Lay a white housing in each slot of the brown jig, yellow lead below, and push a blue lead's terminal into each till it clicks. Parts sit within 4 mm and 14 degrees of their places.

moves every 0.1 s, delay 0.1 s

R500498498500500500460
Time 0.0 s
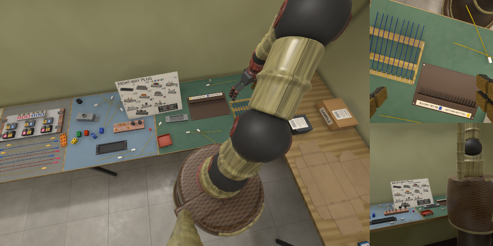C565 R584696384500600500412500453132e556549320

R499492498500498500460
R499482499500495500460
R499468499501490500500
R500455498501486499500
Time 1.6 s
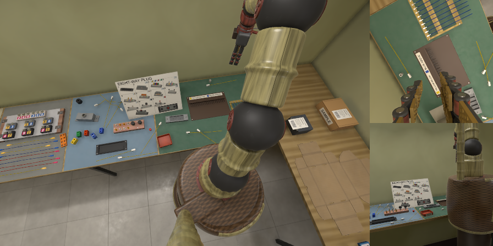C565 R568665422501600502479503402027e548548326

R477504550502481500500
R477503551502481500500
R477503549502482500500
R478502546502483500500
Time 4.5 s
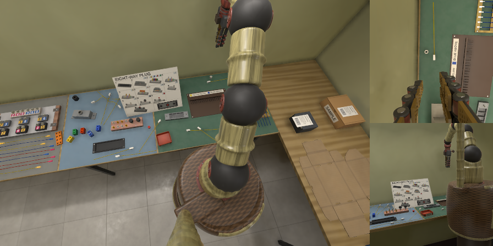C565 R553670458499600505525505403027e543569353

R499517498e499525505
R500516498e499525505
R500516498e499525505
R500516498e499525505
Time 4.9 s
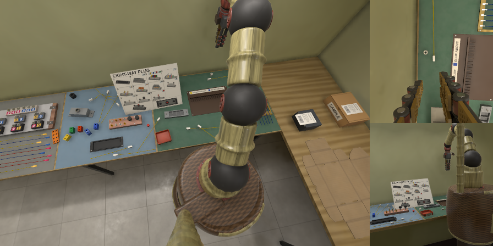C565 R553670458499600505525505403027e543569354

R500517498e499525505
R500516498e499525505
R499516498e499525505
R499516498e499525505
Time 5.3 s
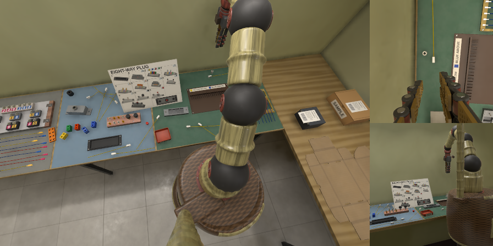C565 R553670458499600505525505403027e543570354

R499518498e499525505
R500516499e499525505
R500517499e499525505
R500517498e499525505
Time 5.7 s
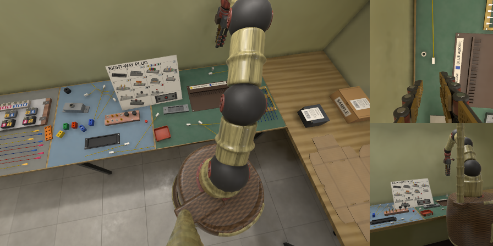C565 R552670458499600505525505403027e543570354

R500517498e499525504
R499517498e499525504
R499517498e499525505
R499517498e499525505
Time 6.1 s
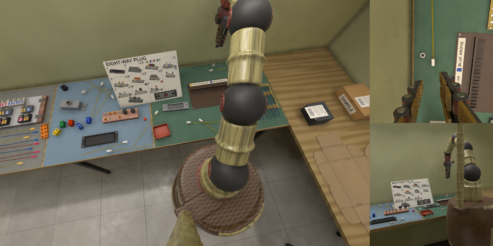C565 R552670458499600505525505403027e543570354

R500517499e499525505
R500516499e499524505
R500515498e499523504
R500515498e499523504
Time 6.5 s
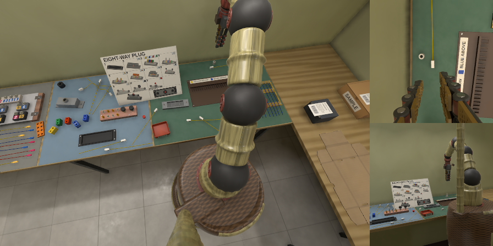C565 R552671458499600505525505403027e543570354

R500517498e499524505
R500516499e499523505
R499515499e499522505
R499513498e499521504
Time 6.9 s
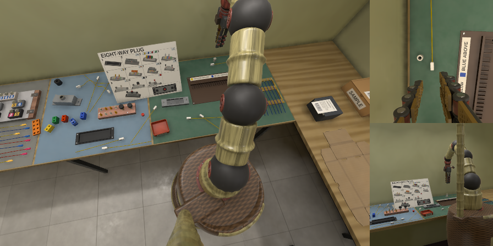C565 R553671458499600505525505403027e543570354

R499514498e499522504
R500514498e499523504
R500517499e499524505
R500515499e499523504
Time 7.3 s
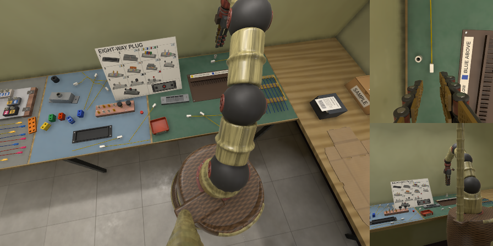C565 R552670458499600505525505403027e543570354

R500516499e499523504
R500515498e499522504
R499515498e499522504
R499514498e499522504
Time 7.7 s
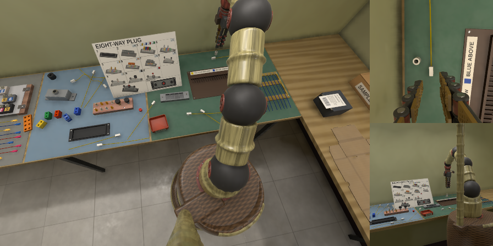C565 R553671458499600505525505403027e543570354

R499514499e499523504
R500515499e499523504
R500515499e499522504
R500515498e499521504
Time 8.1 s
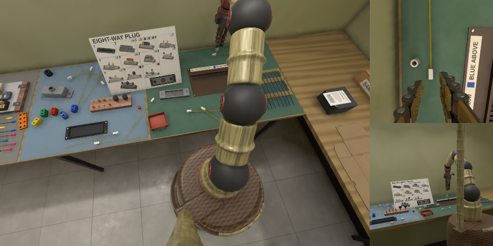C565 R552670458499600505525505403027e543570354

R500514498e499521504
R500513498e499521504
R500511499e499521504
R500509499e499520503
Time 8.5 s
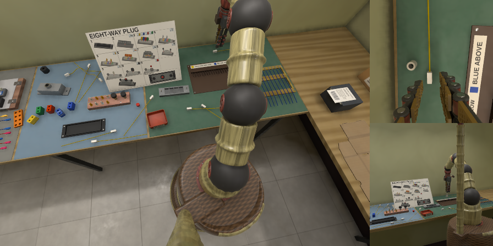C565 R552670458499600505525505403027e543570354

R499505499e499515503
Re499510504
hold
hold
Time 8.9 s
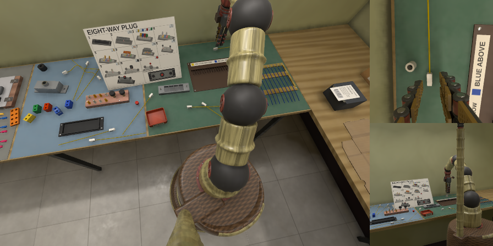C565 R552669458499600505525505403027e543570354

hold
R501506500500501499490
R502513502
R502517502500502500500
R502515502
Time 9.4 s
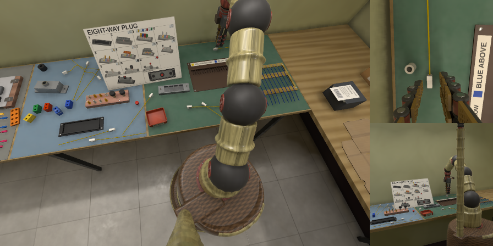C565 R553671459500600505524505403027e543572355

R501512501501501500500
R500510500
R500509499
R500507499
